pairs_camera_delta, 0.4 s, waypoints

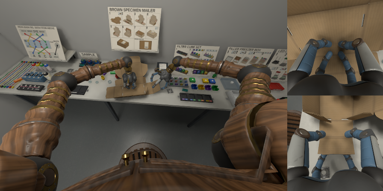R 121 -108 924, -49 54 68, 51 -45 73, 90, tips 0 -54 179, 54 0 179, 0 55 179, -54 1 178. L -128 -94 965, 0 58 81, -70 58 -41, 36, tips 0 28 178, 28 0 179, -1 -28 179, -28 0 179. Base. Head -8 56. Camera 764, 0 -56 -83

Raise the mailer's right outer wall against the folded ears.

R: position x=-24 y=+10 z=+12 rotation rx=-0.1 ry=-0.1 rz=+0.0 grip=-1 thumb thumb_x=+0 thumb_y=+0 thumb_z=+0 index index_x=+0 index_y=+0 index_z=+0 middle middle_x=+0 middle_y=+0 middle_z=+0 ring ring_x=+0 ring_y=+0 ring_z=+0 | L: position x=+1 y=+13 z=+13 rotation rx=-1.9 ry=+0.3 rz=+0.4 grip=+12 thumb thumb_x=+0 thumb_y=+0 thumb_z=+0 index index_x=+0 index_y=+0 index_z=+0 middle middle_x=+9 middle_y=-11 middle_z=+6 ring ring_x=-23 ring_y=-7 ring_z=+8 | base forward=+0 left=+0 turn_left=+0.0
